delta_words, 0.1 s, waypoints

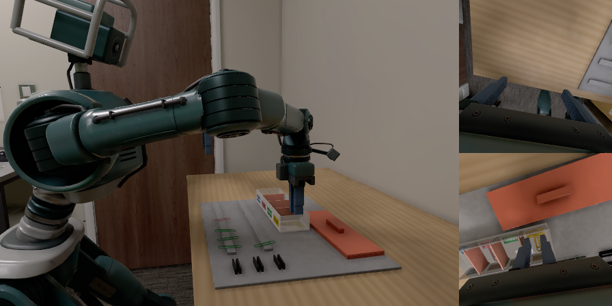R 155 257 705, 1 100 -1, 13 -1 -99, 20. L -84 159 1082, 0 100 0, 16 0 -99, 110. Base. Camera 305, 0 16 99, 100 2 0

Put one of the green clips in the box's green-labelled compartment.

R left 40 up 20 near 10 ccw 2 open 3 L right 0 B500500500
